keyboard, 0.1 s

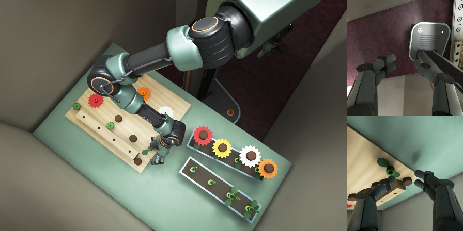R -81 1105 118, -40 89 -23, 23 -15 -96, 41, tips 0 -29 146, 12 28 147, -12 28 146. L 475 1180 639, 2 100 1, -79 3 -61, 39, tips 0 29 145, 12 -28 147, -12 -28 147. Base. Camera 1168, 1 97 25, 100 -1 0

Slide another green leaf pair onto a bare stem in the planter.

-
